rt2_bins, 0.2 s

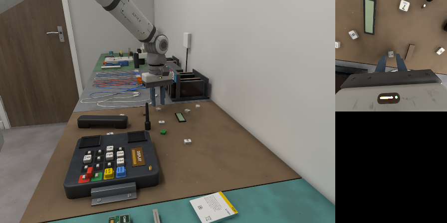R 674 221 35, 1 0 -100, -100 -2 -1, 28. Base. Camera 370 -506 339, 39 83 -40, 90 -43 0

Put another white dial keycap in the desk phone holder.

0 129 126 119 128 128 126 190 128 128 128
